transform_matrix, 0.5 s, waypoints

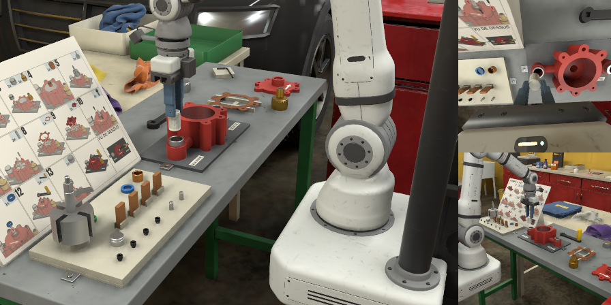R 458 1 109, 0 1 -100, 3 -100 -1, 23. Camera -95 989 558, 35 -83 -44, -92 -40 1
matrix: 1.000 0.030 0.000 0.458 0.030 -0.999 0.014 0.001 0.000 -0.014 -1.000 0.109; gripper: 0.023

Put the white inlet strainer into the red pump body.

matrix: 1.000 0.031 0.000 0.458 0.031 -0.999 0.005 -0.008 0.000 -0.006 -1.000 0.089; gripper: 0.000
